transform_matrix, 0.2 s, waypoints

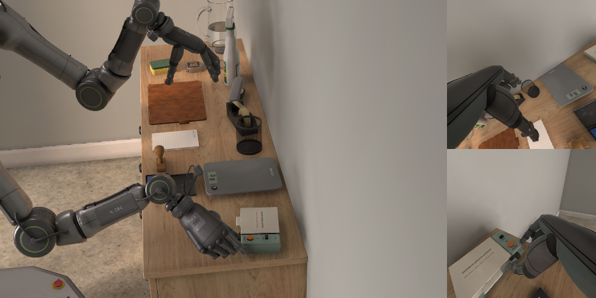R 780 -402 28, 63 21 -74, 31 -95 0, 32, tips 17 21 148, 18 90 149, 7 52 88, -12 48 79, -25 46 71. L 705 70 271, 0 0 -100, -100 0 0, 114, tips 18 13 147, 25 -124 148, 5 -124 149, -15 -125 145, -33 -123 122. Camera 642 -1888 1244, 6 85 -53, 99 -10 -4
right matrix: 0.707 0.313 0.634 0.780 0.231 -0.950 0.212 -0.402 0.669 -0.004 -0.743 0.028; gripper: 0.032; thumb: 0.017 0.021 0.148; index: 0.018 0.090 0.149; middle: 0.007 0.052 0.088; ring: -0.012 0.048 0.079; little: -0.025 0.046 0.071
left matrix: -0.001 -1.000 -0.002 0.705 -1.000 0.001 0.002 0.070 -0.002 0.002 -1.000 0.271; gripper: 0.114; thumb: 0.018 0.013 0.147; index: 0.025 -0.124 0.148; middle: 0.005 -0.124 0.149; ring: -0.015 -0.125 0.145; little: -0.033 -0.123 0.122

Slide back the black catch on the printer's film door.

right matrix: 0.706 0.313 0.635 0.780 0.231 -0.950 0.212 -0.402 0.669 -0.003 -0.743 0.028; gripper: 0.023; thumb: 0.018 0.029 0.148; index: 0.018 0.083 0.149; little: -0.025 0.047 0.071
left matrix: -0.001 -1.000 -0.001 0.706 -1.000 0.001 0.001 0.070 -0.001 0.001 -1.000 0.271
